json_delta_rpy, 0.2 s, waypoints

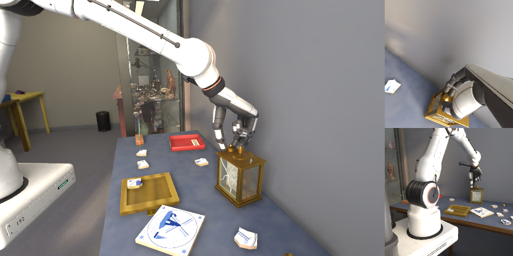R 726 162 158, -2 1 -100, 92 39 -1, 25, tips 21 43 177, 34 90 178, 9 90 178, -14 57 91, -31 57 80. Base. Camera 627 -439 398, -4 95 -30, 100 4 -1

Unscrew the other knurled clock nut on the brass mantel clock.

{"arm": {"position": {"x": -0.2, "y": 0.5, "z": 0.3}, "rotation": {"roll": -0.6, "pitch": -0.3, "yaw": -10.0}, "thumb": {"thumb_x": 0.1, "thumb_y": 0.2, "thumb_z": 0.0}, "index": {"index_x": 0.0, "index_y": 0.1, "index_z": 0.0}, "middle": {"middle_x": 0.1, "middle_y": 0.1, "middle_z": 0.0}, "ring": {"ring_x": -1.0, "ring_y": 0.1, "ring_z": 2.3}, "little": {"little_x": 0.0, "little_y": -0.4, "little_z": 1.9}}, "base": {"forward": -0.1, "left": 0.3, "turn_left": 0.0}}
